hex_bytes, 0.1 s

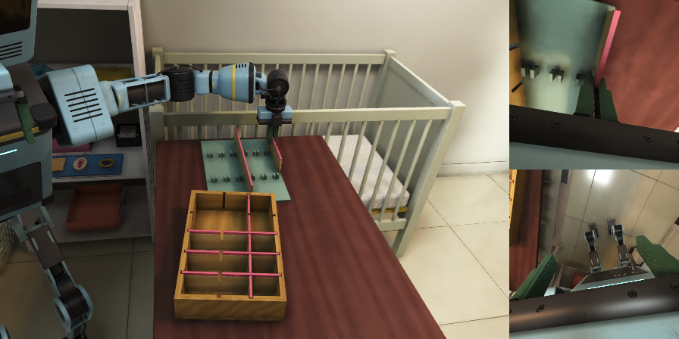R -393 367 534, 0 100 0, -75 0 -66, 110. L 112 716 1184, 1 100 -2, 98 0 18, 4. Base. Camera 772, 4 58 81, 100 -7 0

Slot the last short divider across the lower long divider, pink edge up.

8008008008008008000007FB8037D5800800800FFC800800800
